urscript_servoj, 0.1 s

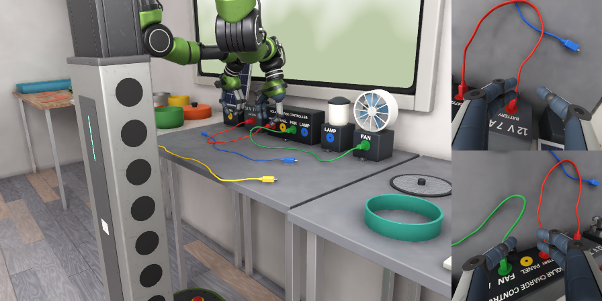R joints -36 10 77 -16 -96 -54, 444 57 92, 2 36 -93, -2 93 36, 32, tips 0 -25 146, 12 24 146, -12 24 147. L joints -2 0 88 -36 -96 -79, 445 261 92, 0 -6 -100, -17 98 -6, 32, tips 0 25 146, 12 -24 146, -12 -24 147. Torso joints 824. Base. Camera -437 -927 371, 55 78 -28, 81 -59 -5
servoj([-0.6352, 0.1746, 1.3368, -0.2830, -1.6817, -0.9440]) # right
rq_move(191) # right
set_thumb([0.000, -0.025, 0.146]) # right
set_index([0.012, 0.024, 0.146]) # right
set_middle([-0.012, 0.024, 0.147]) # right
servoj([-0.0436, -0.0080, 1.5381, -0.6226, -1.6684, -1.3803]) # left
rq_move(191) # left
set_thumb([0.000, 0.025, 0.146]) # left
set_index([0.012, -0.024, 0.146]) # left
set_middle([-0.012, -0.024, 0.147]) # left
set_torso([0.824])
set_base([0.000, 0.000, 0.0000])

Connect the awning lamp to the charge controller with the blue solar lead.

servoj([-0.6157, 0.0814, 1.4497, -0.3086, -1.8174, -0.8374]) # right
rq_move(190) # right
set_thumb([0.000, -0.024, 0.146]) # right
servoj([-0.0060, -0.0409, 1.5635, -0.6087, -1.7628, -1.2565]) # left
set_index([0.012, -0.023, 0.146]) # left
set_middle([-0.012, -0.024, 0.146]) # left
set_base([0.000, 0.000, -0.0001])
